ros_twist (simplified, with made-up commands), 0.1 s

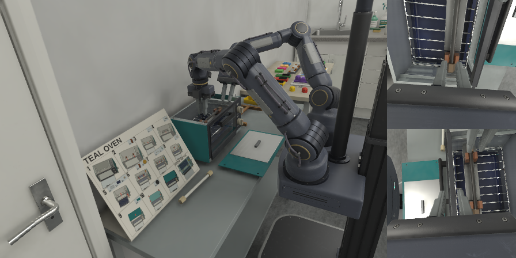R 458 -24 218, 0 54 -84, 100 1 0, 23. L 520 92 193, 0 0 -100, -100 0 0, 17. Base. Camera -62 1040 667, 50 -74 -45, -85 -52 -9

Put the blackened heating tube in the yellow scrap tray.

right_twist: {linear: {x: 0.177, y: 0.010, z: -0.065}, angular: {x: 0.40, y: -0.02, z: 0.02}}
right_gripper: {position: 0.023}
left_twist: {linear: {x: -0.003, y: 0.004, z: -0.058}, angular: {x: 0.00, y: 0.00, z: 0.00}}
left_gripper: {position: 0.017}
cmd_vel: {linear: {x: 0.000, y: 0.000}, angular: {z: 0.00}}
